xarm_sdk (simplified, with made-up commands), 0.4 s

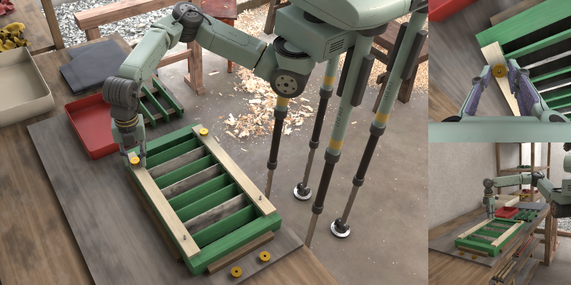R 747 -65 100, 0 0 -100, -91 41 0, 34. Base. Camera 1007 747 981, -39 -59 -71, -83 56 0
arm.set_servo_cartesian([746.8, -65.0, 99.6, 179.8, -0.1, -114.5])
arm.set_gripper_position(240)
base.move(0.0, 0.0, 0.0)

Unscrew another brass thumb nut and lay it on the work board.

arm.set_servo_cartesian([747.3, -65.3, 99.5, 179.8, -0.1, -78.4])
arm.set_gripper_position(0)
